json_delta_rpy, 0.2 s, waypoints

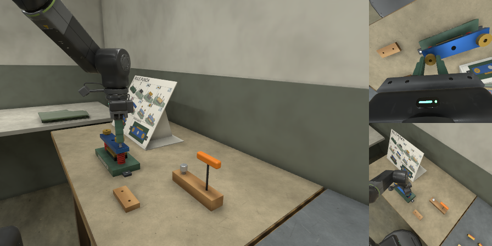R 393 320 114, 0 0 -100, 4 100 0, 28. Base. Camera 330 -331 342, 38 88 -28, 92 -39 2

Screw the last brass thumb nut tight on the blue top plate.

{"arm": {"position": {"x": 0.7, "y": 0.6, "z": -2.9}, "grip": 0.00}, "base": {"forward": 0.0, "left": -0.1, "turn_left": 0.0}}
